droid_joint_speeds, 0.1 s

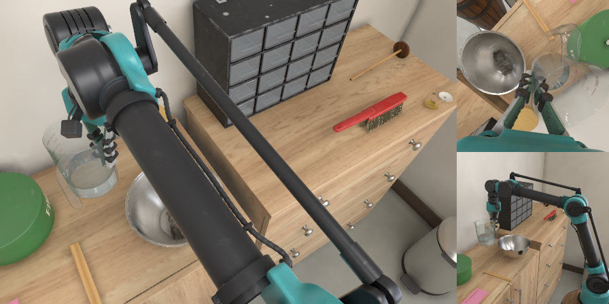R joints -3 25 84 8 95 56, 866 25 230, -9 13 -99, 80 60 1, 5. Camera 420 47 785, 48 -34 -81, -54 -84 4

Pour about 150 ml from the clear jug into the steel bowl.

[0.03, -0.23, 0.09, 0.16, 0.06, 0.62, 1.00]
